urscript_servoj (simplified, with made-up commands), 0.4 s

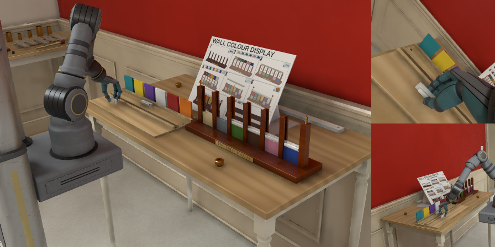R joints -19 29 40 113 -77 48 110, 382 318 826, 0 0 -100, 100 0 0, 11, tips 13 27 104, 19 51 105, 3 52 105. Torso joints 470. Base. Camera -429 -1206 1461, 56 72 -41, 78 -63 -5
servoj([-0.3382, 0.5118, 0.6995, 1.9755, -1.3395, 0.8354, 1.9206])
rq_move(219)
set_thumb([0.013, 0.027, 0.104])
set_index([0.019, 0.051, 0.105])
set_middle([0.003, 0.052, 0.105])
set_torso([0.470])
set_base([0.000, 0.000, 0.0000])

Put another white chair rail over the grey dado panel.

servoj([0.0142, 0.2392, 0.7013, 2.0838, -1.0858, 0.6044, 1.4733])
rq_move(255)
set_thumb([0.016, 0.050, 0.095])
set_index([0.017, 0.037, 0.100])
set_middle([0.004, 0.043, 0.101])
